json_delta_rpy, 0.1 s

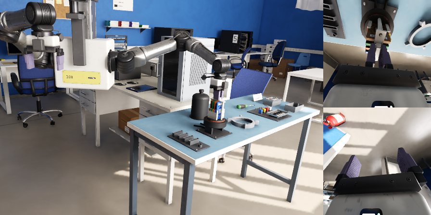R 590 31 418, 0 0 -100, 0 100 0, 94. L 105 756 211, 0 0 -100, -65 76 0, 12. Base. Camera 1516 450 575, -95 0 -30, -2 100 5

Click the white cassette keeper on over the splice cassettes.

{"left": {"grip": 0.26}}
